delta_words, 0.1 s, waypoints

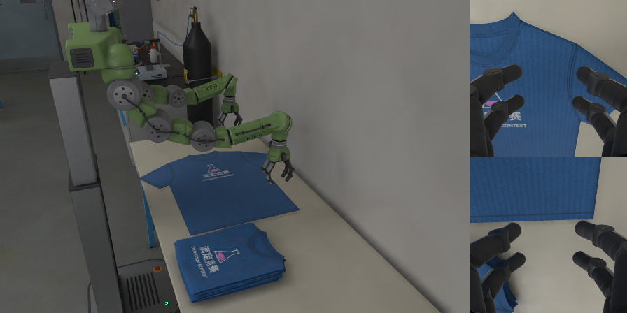R 174 810 1379, 0 100 -1, 94 0 34, 54, tips 18 -35 146, 18 35 147, -18 35 147, -18 -35 147. L -31 812 1938, 0 100 0, 94 0 34, 55, tips 18 35 146, 18 -35 147, -18 -35 147, -18 35 147. Base. Camera 982, 0 46 89, 100 0 0

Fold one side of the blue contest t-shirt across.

R down 9 tipaway 0 close 1t500500500i500500500m500500500r500500500 L down 9 close 1t500500500i500500500m500500500r500500500 B500500500
